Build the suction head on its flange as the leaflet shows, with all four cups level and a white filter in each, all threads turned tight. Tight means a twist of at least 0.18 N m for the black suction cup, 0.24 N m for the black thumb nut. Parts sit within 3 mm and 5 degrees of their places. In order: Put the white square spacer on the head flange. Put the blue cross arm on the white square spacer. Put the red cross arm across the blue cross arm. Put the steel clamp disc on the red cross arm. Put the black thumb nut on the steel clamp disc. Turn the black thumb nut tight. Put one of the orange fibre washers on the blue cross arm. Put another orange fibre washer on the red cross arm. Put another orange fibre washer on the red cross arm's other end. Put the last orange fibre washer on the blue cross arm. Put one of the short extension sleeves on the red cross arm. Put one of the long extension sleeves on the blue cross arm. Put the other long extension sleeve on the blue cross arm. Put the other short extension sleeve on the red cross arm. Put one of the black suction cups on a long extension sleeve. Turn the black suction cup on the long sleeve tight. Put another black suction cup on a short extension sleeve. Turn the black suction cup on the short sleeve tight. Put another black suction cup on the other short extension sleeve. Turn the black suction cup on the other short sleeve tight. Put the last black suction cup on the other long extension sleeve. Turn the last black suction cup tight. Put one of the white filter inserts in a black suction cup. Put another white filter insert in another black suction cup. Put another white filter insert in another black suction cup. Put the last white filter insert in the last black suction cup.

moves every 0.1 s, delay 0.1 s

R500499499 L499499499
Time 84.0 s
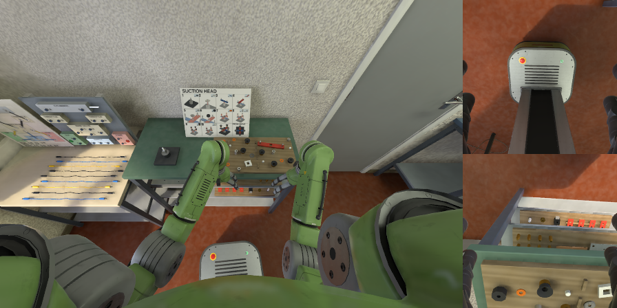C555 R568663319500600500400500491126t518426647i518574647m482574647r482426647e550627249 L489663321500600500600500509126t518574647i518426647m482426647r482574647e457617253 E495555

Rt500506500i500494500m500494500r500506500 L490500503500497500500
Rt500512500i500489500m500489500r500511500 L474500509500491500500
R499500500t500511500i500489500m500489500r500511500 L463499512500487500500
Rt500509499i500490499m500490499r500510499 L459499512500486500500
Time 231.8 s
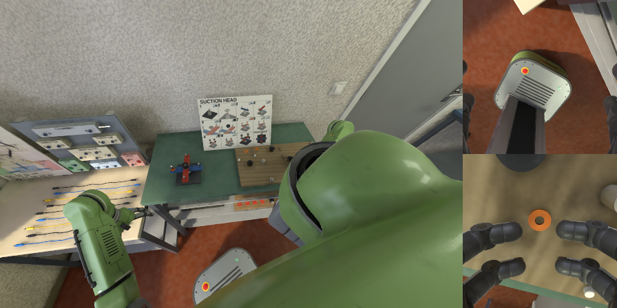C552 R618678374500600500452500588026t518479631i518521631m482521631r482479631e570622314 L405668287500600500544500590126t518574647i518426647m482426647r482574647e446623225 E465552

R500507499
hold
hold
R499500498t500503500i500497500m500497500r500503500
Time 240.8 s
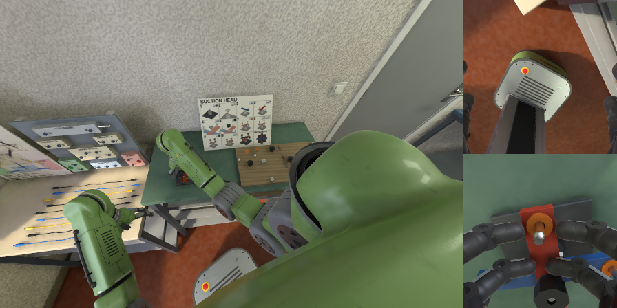C552 R446668348500600500400500503027t518479631i518522631m482514631r482487631e502626300 L405668287500600500544500590126t518574647i518426647m482426647r482574647e447623225 E465552

Rt500503499i500498500
Rt500504499i500497500m500501500
hold
Ri500498500
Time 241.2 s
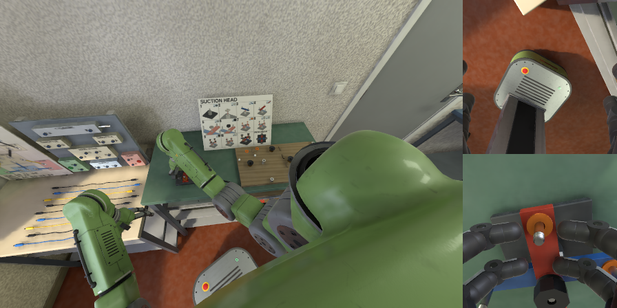C552 R446668348500600500400500503026t518479631i518521631m482519631r482481631e502627300 L405668287500600500544500590126t518574647i518426647m482426647r482574647e447623225 E465552

hold
R501498499
R501490499
R501481499
R502474501500498500500
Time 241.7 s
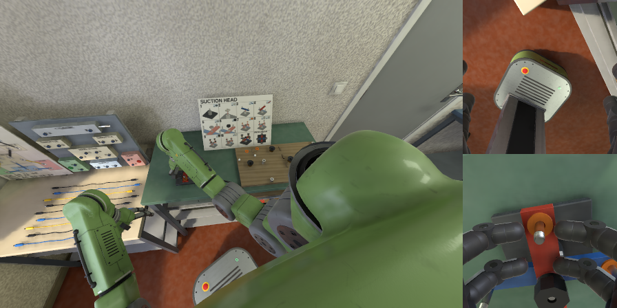C552 R446666348500600500400500503023t518480630i518520631m482519631r482481631e502626300 L405668287500600500544500590126t518574647i518426647m482426647r482574647e447623225 E465552

R506472503500495500500t500498500i500502500m500502500r500498500
R517477509500487500500
R528484516500479500500m500502500r500498500
R538492523500471499500
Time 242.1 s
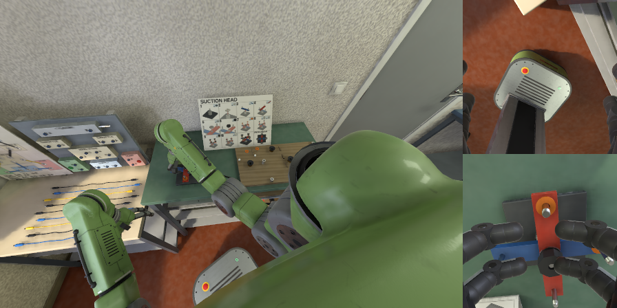C552 R449656350499600500400499494026t518479630i518521631m482520631r482480631e503620301 L405668287500600500544500590126t518574647i518426647m482426647r482574647e447623225 E465552

R544498527500465499500
R547504527500463499500
R546506527500463500500
R546507527500463500500
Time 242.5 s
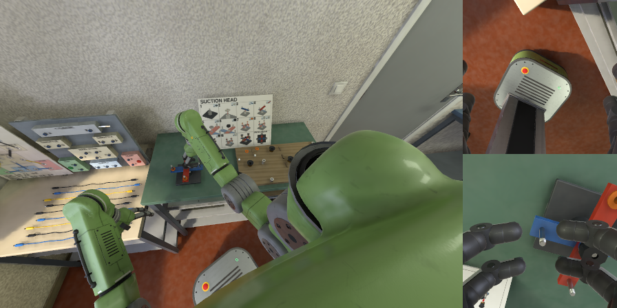C552 R465655361500600500413500450027t518479630i518521631m482521631r482479631e510616303 L405668287500600500544500590126t518574647i518426647m482426647r482574647e447623225 E465552

R546507528501463499500
R545508527501463499500
R545508527501463499500
R545508527501463500500
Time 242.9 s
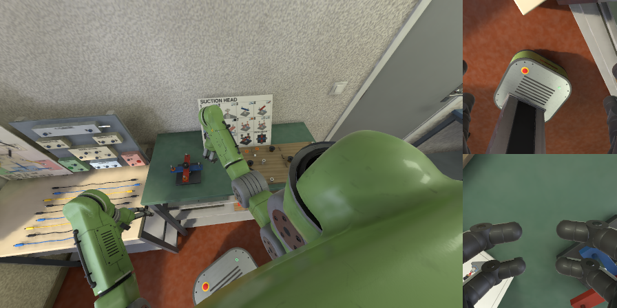C552 R484658372500600500451499413027t518478630i518521631m482521631r482479631e518615306 L405668287500600500544500590126t518574647i518426647m482426647r482574647e447623225 E465552

R545509527501463500500
R545510526501463499500
R545511526501464499500
R543512525501465500500
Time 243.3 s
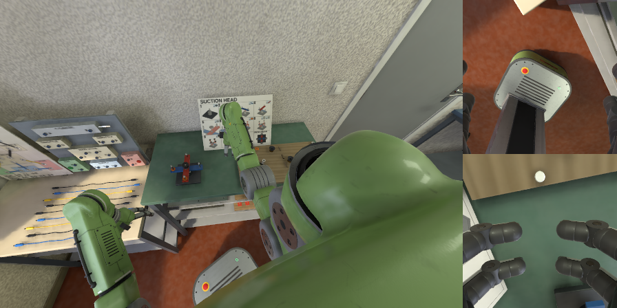C552 R503662384500600500502500400027t518478630i518521631m482521631r482479631e524613311 L405668287500600500544500590126t518574647i518426647m482426647r482574647e447623224 E465552

R540513524501467500500
R530514518501475499500
R520513511501484499500
R509508504501492500500
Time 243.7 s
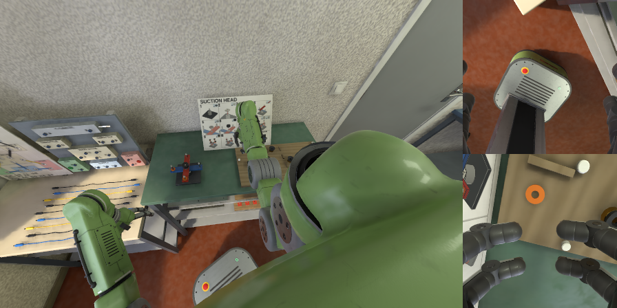C552 R519668394500600499545499411027t518478630i518521631m482521631r482479631e529611318 L405668287500600500544500590126t518574647i518426647m482426647r482574647e447623224 E465552

hold
hold
hold
hold
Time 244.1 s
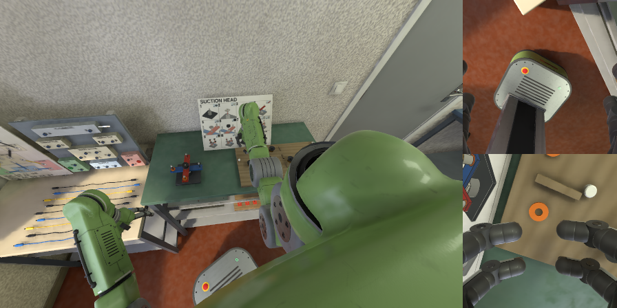C552 R521670395500600500551500414027t518478630i518521631m482521631r482479631e530611319 L405668287500600500544500590126t518574647i518426647m482426647r482574647e447623224 E465552

hold
R499499499
hold
hold
hold
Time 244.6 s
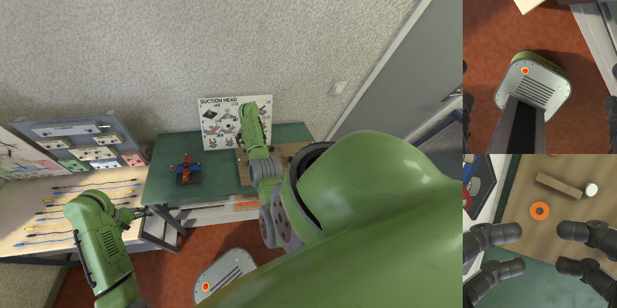C552 R521670395500600500551500414027t518478630i518521631m482521631r482479631e530611318 L405668287500600500544500590126t518574647i518426647m482426647r482574647e447623224 E465552

R500505498
R500512499
R500516499
R500515499
R500515499
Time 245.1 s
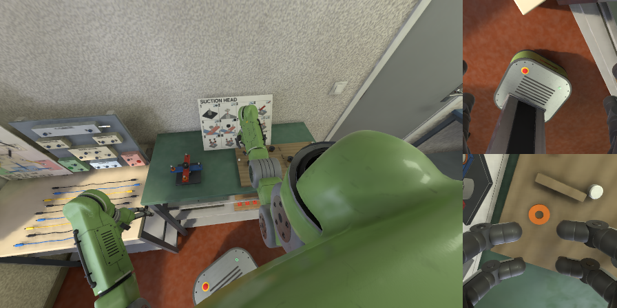C552 R521675395500600500551500414027t518478630i518521631m482521631r482479631e530613319 L405668287500600500544500590126t518574647i518426647m482426647r482574647e447623224 E465552

R500514499
R500511499
R500507499
hold
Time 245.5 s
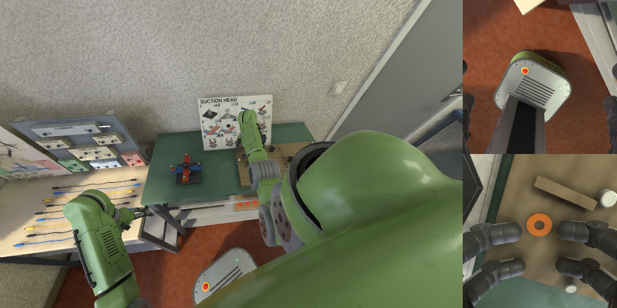C552 R521681395500600500551500414027t518478630i518521631m482521631r482479631e530615319 L405668287500600500544500590126t518574647i518426647m482426647r482574647e447623224 E465552

R500500498
Rt500504500i500497500m500497500r500503500
Rt500506500i500495500m500495500r500505500
Ri500495500m500495500r500505500
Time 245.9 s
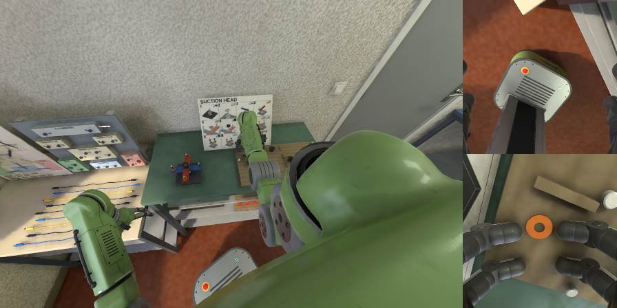C552 R521681395500600500551500414025t518479630i518521631m482521631r482479631e530616319 L405668287500600500544500590126t518574647i518426647m482426647r482574647e447623224 E465552

Rt500503500i500495500m500495500r500505500
Rt500502500i500495500m500495500r500505500
Rt500497500i500501500m500495500r500505500
Ri500501500m500495500r500505500
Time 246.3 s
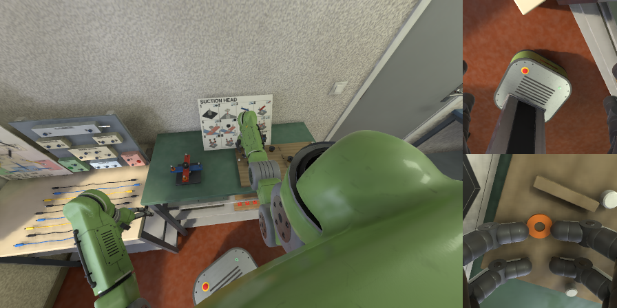C552 R521681395500600500551500414016t518484631i518516631m482515631r482485631e530616319 L405668287500600500544500590126t518574647i518426647m482426647r482574647e447623224 E465552

Rm500495500r500505500
Rm500495500r500505500
Rm500495500r500505500
Rt500502500i500499500m500498500r500502500
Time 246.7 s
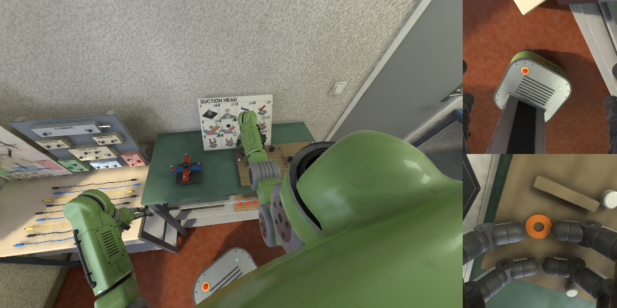C552 R521682395500600500551500414019t518481630i518517631m482509631r482491631e530616318 L405668287500600500544500590126t518574647i518426647m482426647r482574647e447623224 E465552

Rt500505499i500496498m500497498r500503498
Ri500495498
Rt500504499m500497498r500503498
hold
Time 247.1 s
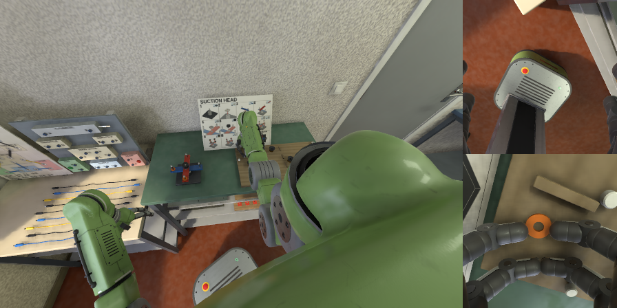C552 R521682395500600500551500414016t518484630i518516630m482507630r482493630e530616318 L405668287500600500544500590126t518574647i518426647m482426647r482574647e447623224 E465552

hold
R500497499
R500493499
R499487499
R496481498500498500500
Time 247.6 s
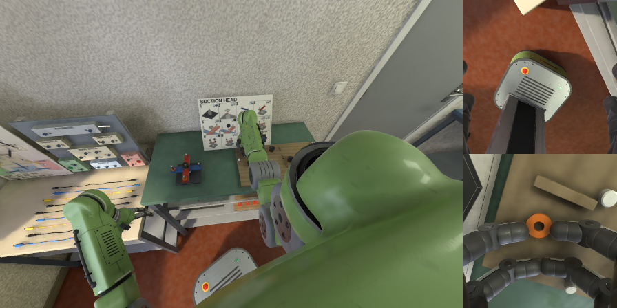C552 R521680395500600500551500414016t518484631i518516630m482507630r482494630e530616318 L405668287500600500544500590126t518574647i518426647m482426647r482574647e447623224 E465552

R485477494500494500500
R472474491500490500500
R460477488500486500500
R454481486500483500500
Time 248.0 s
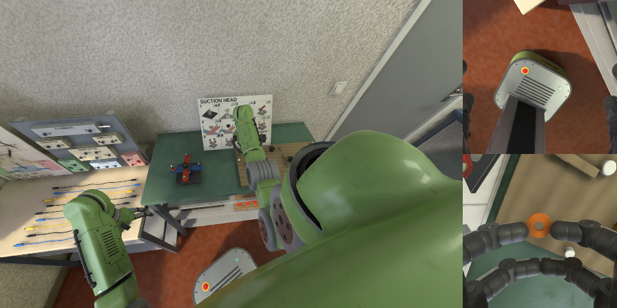C552 R513671393500600501560501420016t518484631i518516630m482507630r482494630e527613317 L405668287500600500544500590126t518574647i518426647m482426647r482574647e447623224 E465552

R451485484500481500500
R450487485500481500500
R450488485499481500500
R450488485499482500500
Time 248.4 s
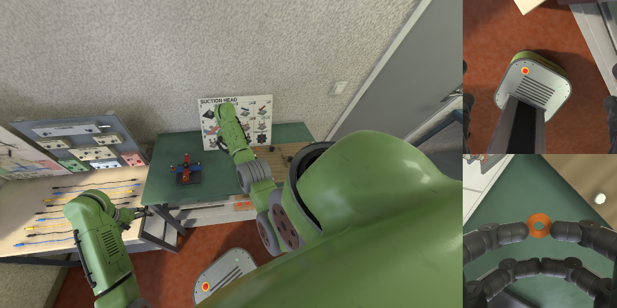C552 R492665387500600501579500438016t518484631i518516630m482507630r482494630e520610315 L405668287500600500544500590126t518574647i518426647m482426647r482574647e447623224 E465552

R450488485500482500500
R450488484500481501500
R450488484500481501500
R451488485500482501500
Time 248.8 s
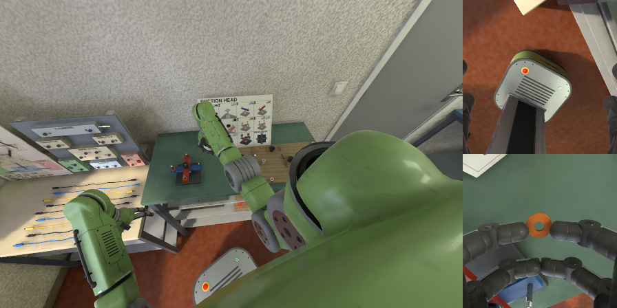C552 R472660381500600500592500462016t518484631i518516630m482507630r482494630e511606314 L405668287500600500544500590126t518574647i518426647m482426647r482574647e447623224 E465552

R450488485500481501500
R452490485500481501500
R456494486500483500500
R462499488500486500500
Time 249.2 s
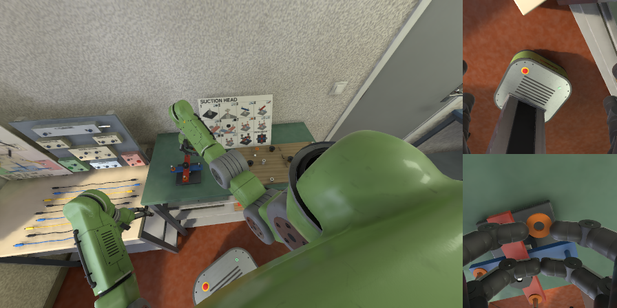C552 R451656375500600500599500488016t518484631i518516630m482507630r482494630e501601315 L405668287500600500544500590126t518574647i518426647m482426647r482574647e447623224 E465552

R475505492500491501500
R488508495500495501500
R498507498
R501502499
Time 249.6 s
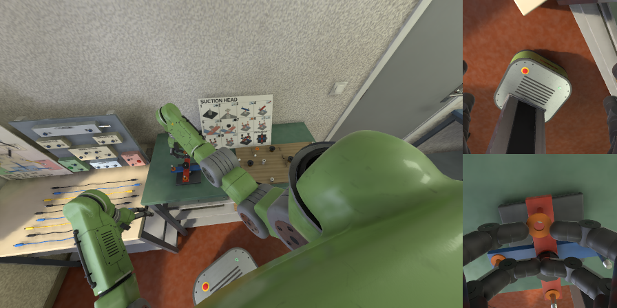C552 R442659372501600500600499500016t518484631i518516630m482507630r482494630e494599316 L405668287500600500544500590126t518574647i518426647m482426647r482574647e448623224 E465552

hold
hold
hold
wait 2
R502500500
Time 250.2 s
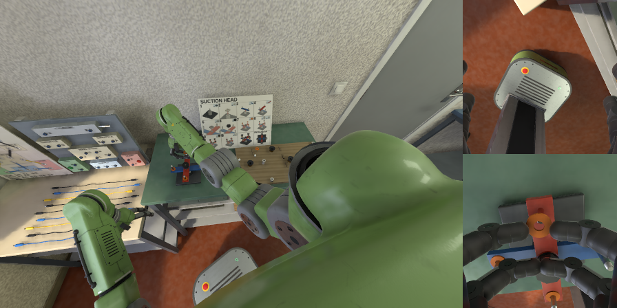C552 R442659372500600500600500500016t518484631i518516630m482507630r482494630e494600316 L405668287500600500544500590126t518574647i518426647m482426647r482574647e447623224 E465552

hold
hold
hold
R501500499
R501501498
